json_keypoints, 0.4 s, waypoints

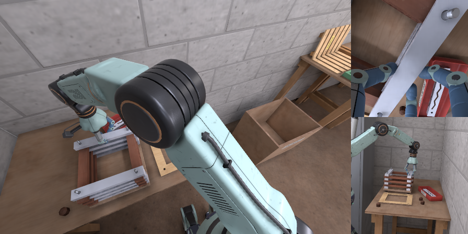R 409 420 154, -3 0 -100, 99 13 -2, 33, tips 0 -30 147, 17 14 144, -16 14 144. Base. Head -13 53. Camera 47 194 681, 59 -13 -80, -22 -98 0
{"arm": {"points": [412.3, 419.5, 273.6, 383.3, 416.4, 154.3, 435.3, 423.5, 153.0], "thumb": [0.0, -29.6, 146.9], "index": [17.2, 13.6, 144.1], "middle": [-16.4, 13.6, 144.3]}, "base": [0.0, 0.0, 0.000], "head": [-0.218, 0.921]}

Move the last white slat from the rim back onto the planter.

{"arm": {"points": [412.3, 419.4, 275.3, 382.1, 416.2, 156.0, 436.5, 423.7, 154.6], "thumb": [0.0, -31.8, 146.9], "index": [19.2, 15.2, 144.1], "middle": [-18.4, 15.2, 144.3]}, "base": [0.1, 0.3, 0.000]}
